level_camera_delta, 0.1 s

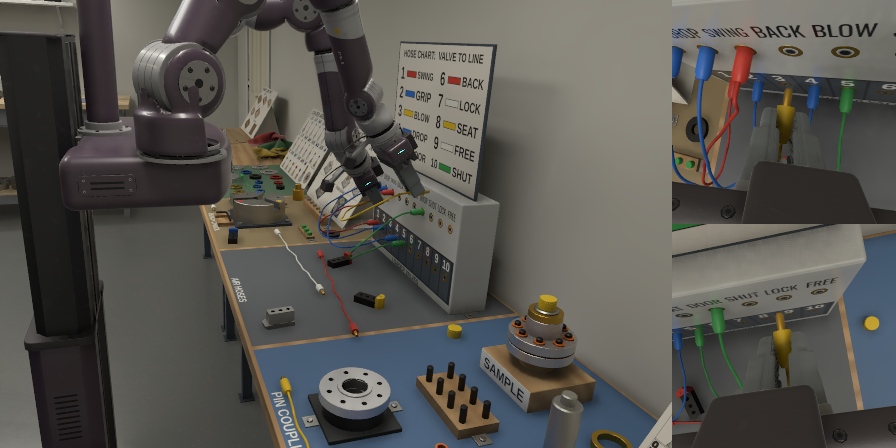R 178 284 1122, 54 82 18, 32 0 -95, 13. L 117 363 1320, 42 75 52, 29 43 -86, 13. Base. Camera 550, 1 31 95, 100 -4 0

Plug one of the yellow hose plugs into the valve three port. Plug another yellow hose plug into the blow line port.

R502512501500499500487 L501541519500500499487 B500500500
